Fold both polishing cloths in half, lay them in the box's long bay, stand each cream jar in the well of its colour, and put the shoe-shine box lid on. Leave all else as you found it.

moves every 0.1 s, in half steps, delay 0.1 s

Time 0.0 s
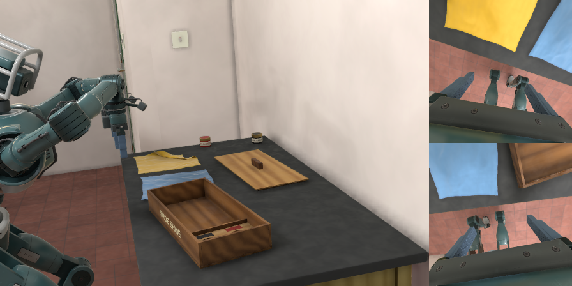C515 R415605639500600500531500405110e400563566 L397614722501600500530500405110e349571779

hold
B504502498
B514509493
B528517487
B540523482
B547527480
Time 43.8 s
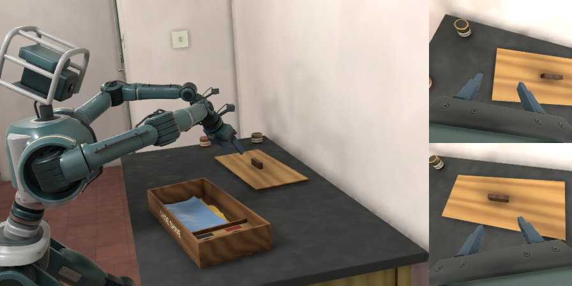C515 R507624686546580539565500424073e455578594 L501620748559580513521500402075e393574744

B500506500
B499509500
B499511500
R500498500499500498500 B499514500
R500500500 B499517500
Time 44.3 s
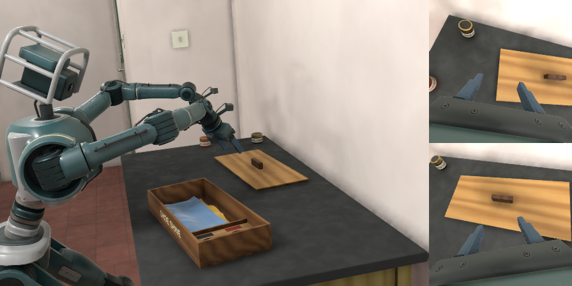C515 R506624690546580539565500424073e454578597 L500620752559580513521500402075e392574747

L501500502 B498520500
B498523500
B498525500
B498527501
B498529501
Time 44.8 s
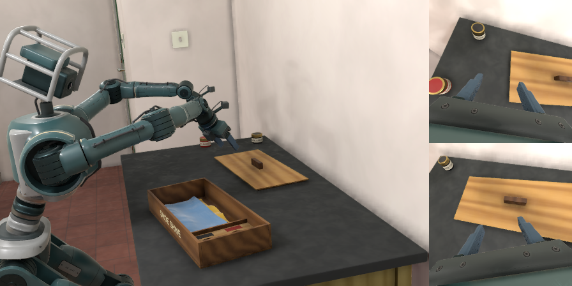C515 R502624703546579539565500424073e450578611 L496620765559580513521500402075e388574761

B498532500
B498533500
B498535500
B497536500
B497538500
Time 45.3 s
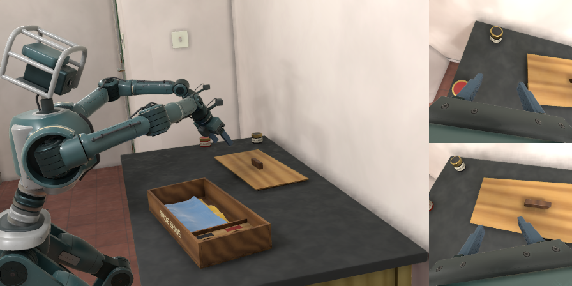C515 R497624719546579539565500424073e446578625 L492620780559580513521500402075e384574775

B497538500
B497539500
B497539501
B497540501
B497540500
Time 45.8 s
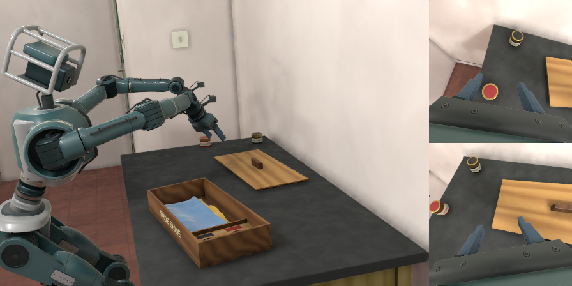C515 R491624739546579539565500424073e440578645 L485620801559580513521500402075e378574795

B497540500
B497540500
B498539500
B498539500
B497538501
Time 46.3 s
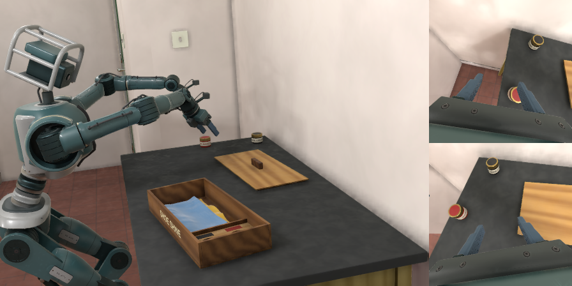C515 R485624762546579539565500424073e433578669 L479620824559580513521500402075e371574819

B497536501
B497534500
B498533500
B498531500
B498530500
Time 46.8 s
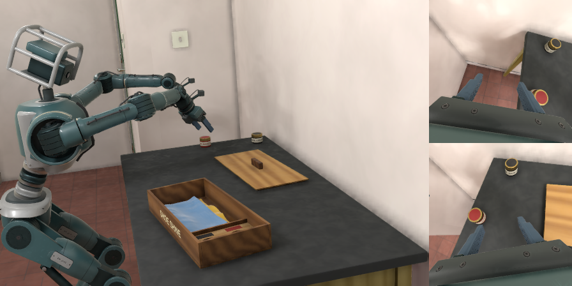C515 R480624778546579539565500424073e429578684 L474620840559580513521500402075e367574834

B498527500
B498525500
B498522500
B499520500
B499517501
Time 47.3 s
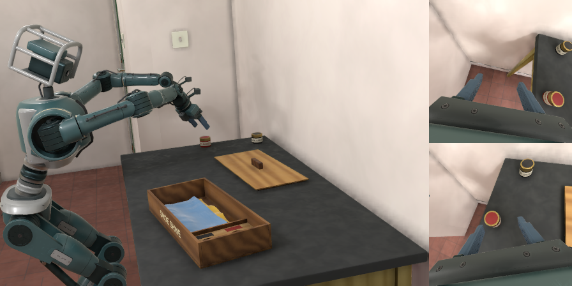C515 R476624792546579539565499424073e424578700 L470620854559580513521500402075e362574850

B499515501
B499512500
B499509499
B500505500
B500502500
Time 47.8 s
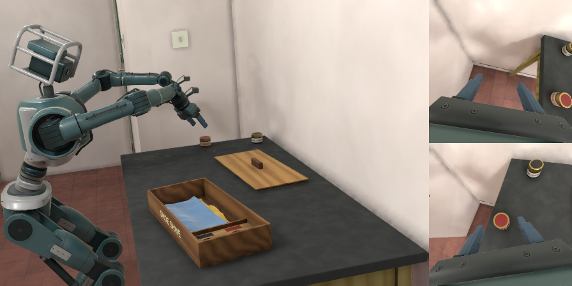C515 R474624798546579539565500424073e423578705 L468620859559580513521500402075e360574855

hold
hold
hold
R509526507
R516552513
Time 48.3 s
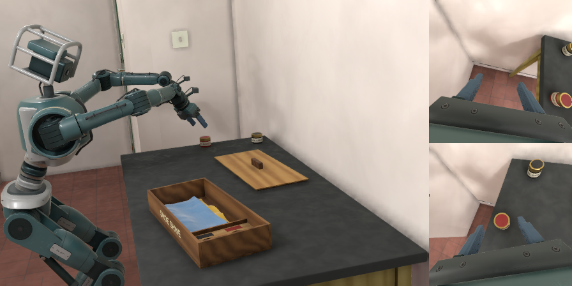C515 R474624798546579539565500424073e423578705 L468620860559580513521500402075e360574855

R518568514
R518568514
R514560509
R509548507
R503526503
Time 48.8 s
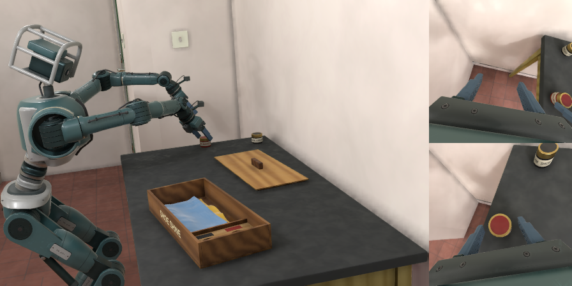C515 R479641801546580539565500424073e421589712 L468620860559580513521500402075e360574855

R501508502
hold
R500500500500500500460
R500500500500500500460
R500500500500500500460
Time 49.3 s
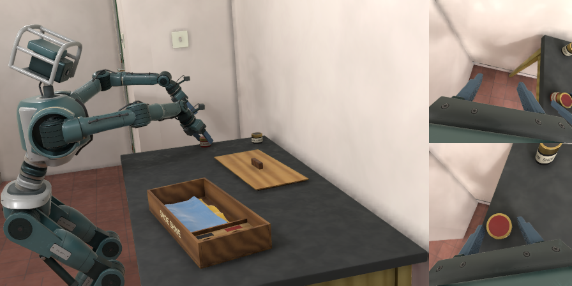C515 R479643802546579539565500424067e421591713 L468620860559580513521500402075e360574855

R500500500500500500460
R500500500500500500460
R500500500500500500490
R500500500500500500490
R500500500500500500490
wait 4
R500474500
R500448500
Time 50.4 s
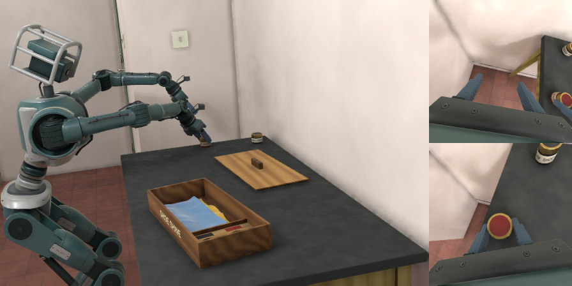C515 R479643802546579539565500424048e421591713 L468620860559580513521500402075e360574855

R500420496
R498408490500502500500 L503500497
R497412465 L516502481
R493430438501504502500 L532504460
R493460415501506502500 L547506439
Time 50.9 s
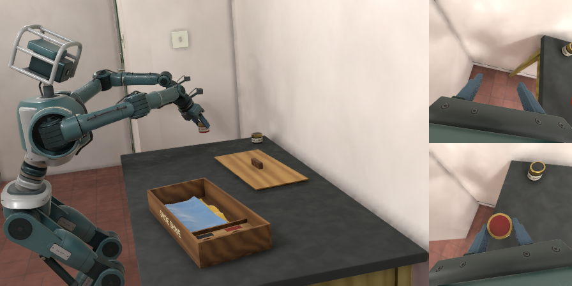C515 R478624799547579539565499424048e422580708 L469620858559580513521500402075e362573855

R490482403501508502500 L558508428
R488494397498508501500 L565510424e569494450
R487498395498508501500 L564510422e568494444
R487500394499506503500 L559506426e564500443
R489498393501506502500 L553508432e556506446
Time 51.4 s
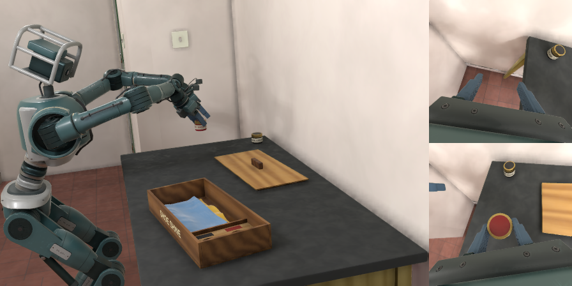C515 R476618773549580536559499420048e427571682 L485622839559580513521500402075e378572843

R489498395500508500500 L544506447
R488498397498508501500 L531504462
R489498404499508503500 L515500483
R491498411
R492500430500504500500e479496440 L500500500
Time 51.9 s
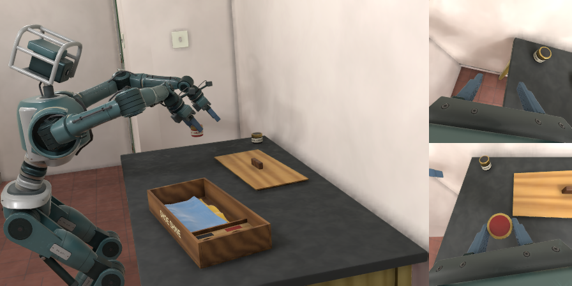C515 R473617746550580533554500416048e424569656 L495624827559580513521500402075e388574833

R494500451498504501500
R497498475
hold
hold
hold
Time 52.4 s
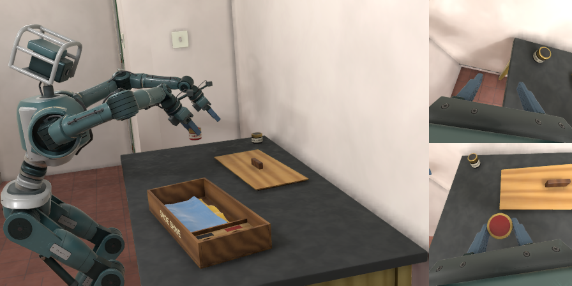C515 R472617735551581531552500415048e420569646 L495624827559580513521500402075e388574833

B501498500
B505494500
B511487500
B516480499
B521475499
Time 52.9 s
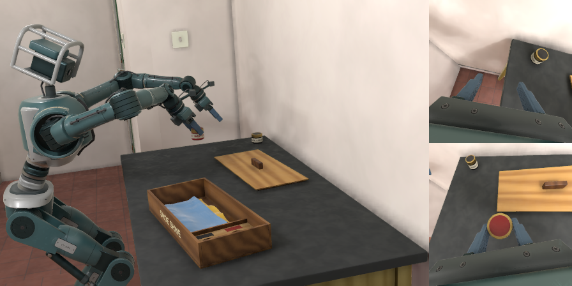C515 R476617731551581531552500415048e425569642 L500624823559580512521500402075e393574829

B525471499
B527468500
B528466500
B528465499
B527466499
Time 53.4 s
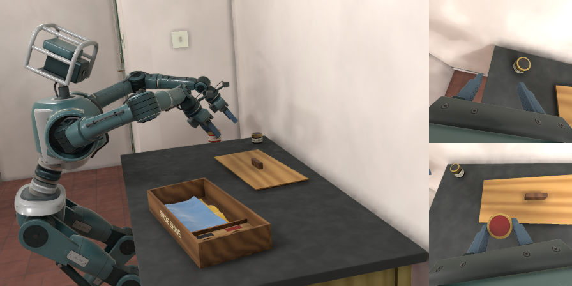C515 R492617718551581531552500415048e439569632 L516624810559580512521500402075e407574818

L500500500 B525470499
B522474500
B518479500
B512485500
B507492499
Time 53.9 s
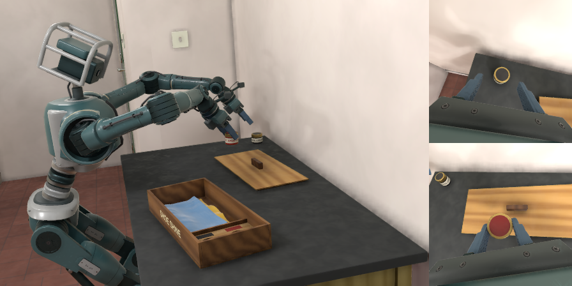C515 R507617706551581531552500414048e455569619 L531624798559580512521500402075e423574805

hold
hold
hold
hold
hold
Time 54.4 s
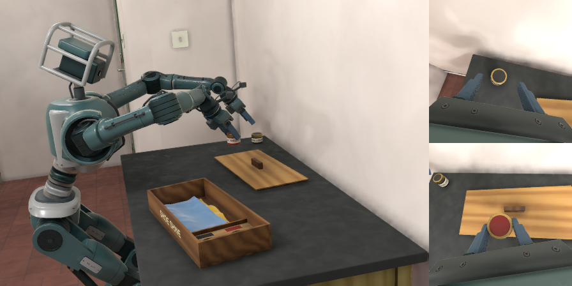C515 R508617705551581530552500414048e457569617 L532624797559580512521500402075e426574804

hold
L512524504
L524548506
L530566506
L528564506
L521558505
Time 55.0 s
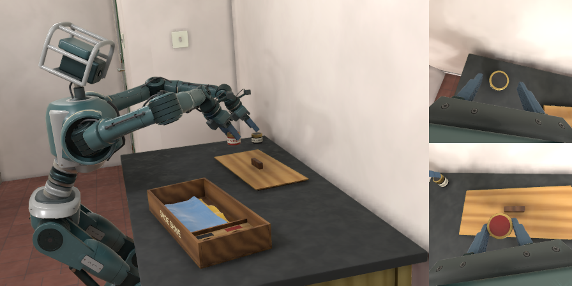C515 R508617705551581530552500414048e457569617 L537634798559580512521500402075e429580801

L512546504
L505524502
hold
hold
L500500500502500499460
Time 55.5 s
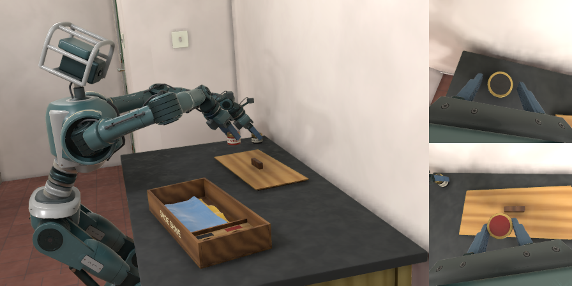C515 R508617705551581531552500414048e457569617 L539642799559580512521500402075e433587797

L500500500500500500460
L500500500500500500460
L500500500500500500460
L500500500500500500460
L499500498500500500490
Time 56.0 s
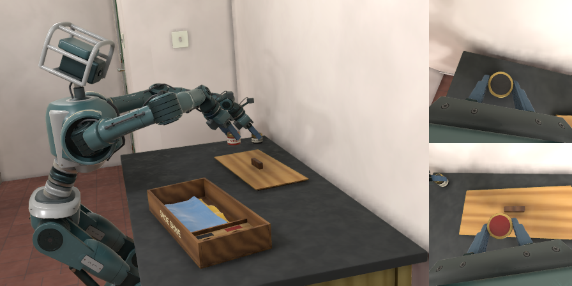C515 R508617705551581530552500414048e457569617 L539642799559580513521500402049e432587797

L499500498500500500490
L500500500500500500490
hold
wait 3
R496498474500502500500 L500470500
R494498445500504500500 L500440500e496468500
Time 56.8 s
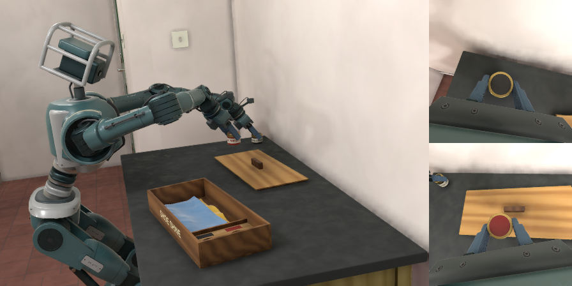C515 R508617703551581530551500414048e456569615 L539641799559580513521500402048e432586798

R490496418500506500500 L497408493e493452498
R489494404500506500500 L493400481500502500500e490446497
R487494395500506500500 L479416457501506502500
R489496393500508500500 L464444428501510502500
R489496395500508500500 L456472408499512503500
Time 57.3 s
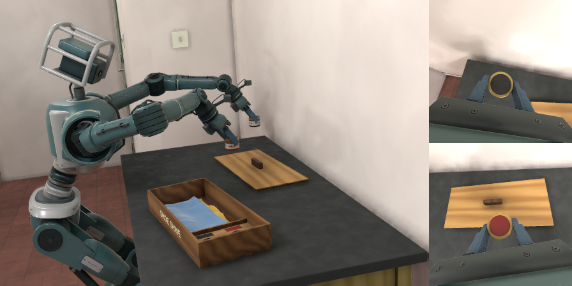C515 R505616678553580528546500411048e444574595 L535619790559580511517501401048e429573799

R487496395498508501500 L451490401499514503500
R487496395498508501500e433526438 L451500397499514503500e487468501
R489496395500508500500 L450500399499514503500e491466493
R489496395500506500500 L451500397501514502500
R487496395500508500500 L451500397501514502500
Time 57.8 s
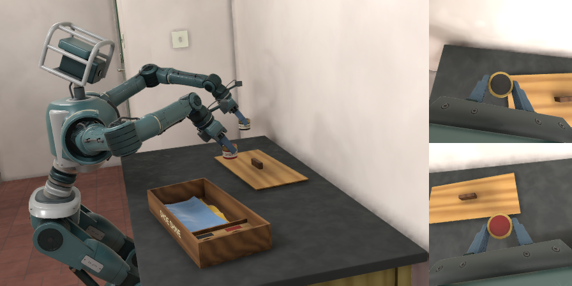C515 R503615653554580524541500409048e429580581 L523618765559581503505500400048e425565799

R487496395499508498500 L451498397499514503500
R487496394499508498500 L450498399499514503500e503478475
R489494393500508500500 L452498398500516500500e507476467
R489496395500508500500 L452500398500516500500e508480465
R490496401500508500500 L451498397498514501500e511482462
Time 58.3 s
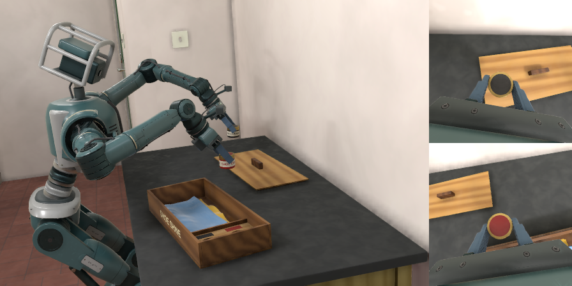C515 R499614624556580521534500406048e411592572 L510618737558581496491501400048e426560793

R489496410500506500500 L452498398498514501500e511484457
R492496430500504500500 L452498398500514500500e512484453
R494498451500504500500 L451500397500514500500e512486448
R497498475 L452498398499514498500e511488446
R499500492 L452498398499516498500e510490443
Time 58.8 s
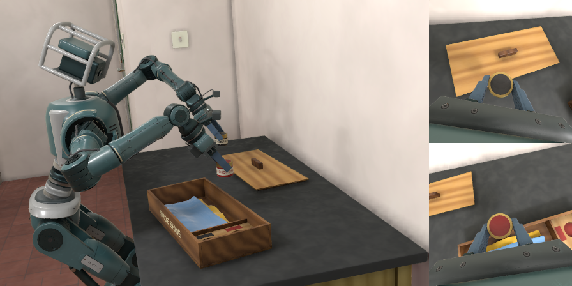C515 R497613605557580519530501405048e401598570 L496617706557581487477500403048e430554778

L454496398499516498500e508490437
L453496396499514498500e506492433
L451498397499514498500e506496431
L452498398499514498500e503498430
L454498404499514498500e501498431
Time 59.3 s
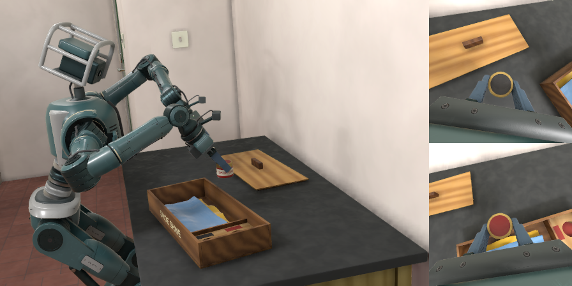C515 R497613605557580518530500405048e401598570 L484617681556581480466500406048e431553763

L459498411499512498500e498500434
L468498429499510498500e497502448
L476498449499508498500
L488498475
hold
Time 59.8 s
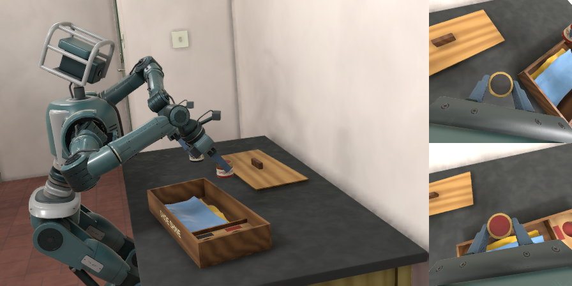C515 R497613605557580518530500405048e401598570 L475617662555580475457501410048e431553747

L500500500
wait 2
B500499500
B499496500
B499493500
B499490500
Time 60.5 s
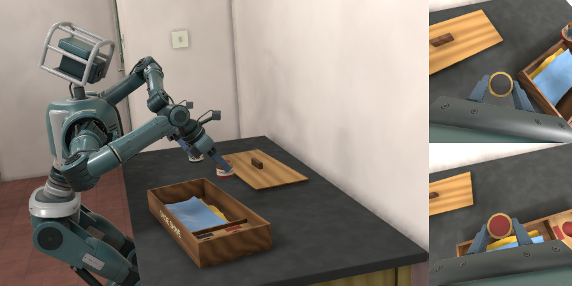C515 R497613604557580518530500405048e401598569 L475617661555580474457500410048e431553746

B499487500
B498485500
B497482500
B497479500
B497477500
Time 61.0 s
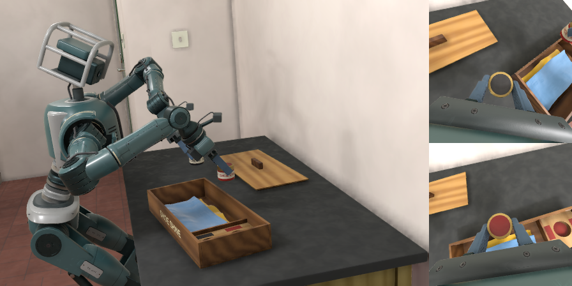C515 R498613597557580518530500405048e401598562 L476617654555580474457500410048e432553739

B497475500
B497473500
B497470500
B497468500
B496466499
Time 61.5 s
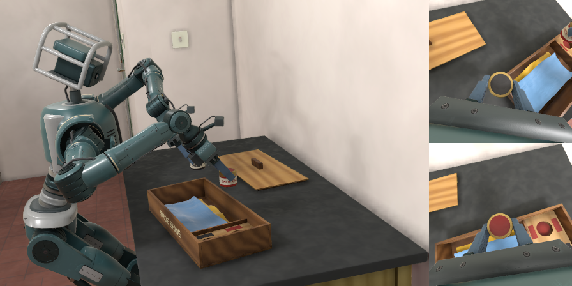C515 R499613583557580518530500405048e403598548 L477617640555580474457501410048e433553725

B496465499
B495464500
B495463500
B495462500
B496461500
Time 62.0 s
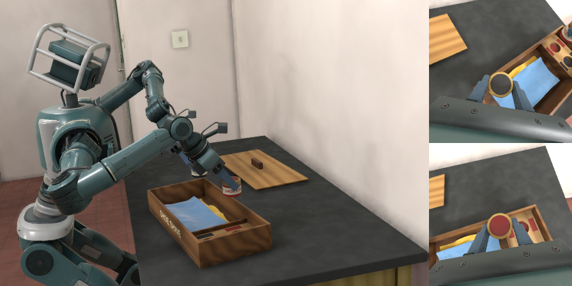C515 R501613564557580518530500405048e404598529 L478617621555580474457501410048e435553706

B496460500
B496460500
B495460500
B495460500
B495460500
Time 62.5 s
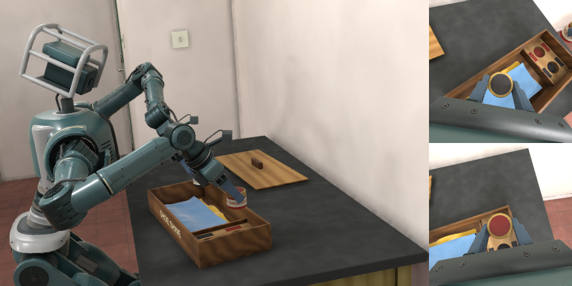C515 R503613542557580518530500405048e406598507 L481617599555580474457501410048e437553684

B495460500
B495461499
B496462499
B496464500
B496465500
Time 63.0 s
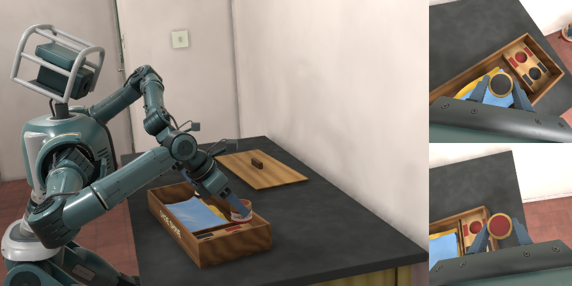C515 R504613521557580518530500404048e408598486 L482617577555580474457501410048e439553663

B496466500
B496468500
B496470500
B497471500
B497473500
